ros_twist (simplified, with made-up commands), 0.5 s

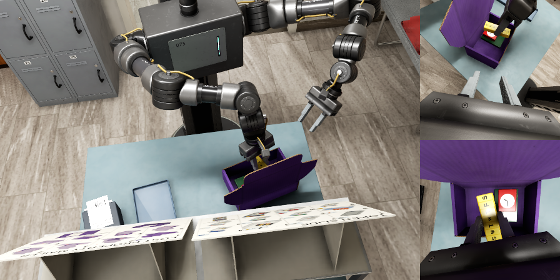R 591 83 121, 26 8 -96, 30 -95 0, 33. L 520 278 181, 23 -60 -77, -93 -37 1, 45. Base. Camera 1203 -175 1279, -55 9 -83, 27 96 -8

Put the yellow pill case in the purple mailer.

right_twist: {linear: {x: 0.009, y: 0.061, z: -0.007}, angular: {x: 0.00, y: 0.01, z: -0.30}}
right_gripper: {position: 0.028}
left_twist: {linear: {x: 0.000, y: 0.001, z: 0.000}, angular: {x: 0.00, y: 0.00, z: 0.00}}
left_gripper: {position: 0.045}
cmd_vel: {linear: {x: 0.000, y: 0.000}, angular: {z: 0.000}}
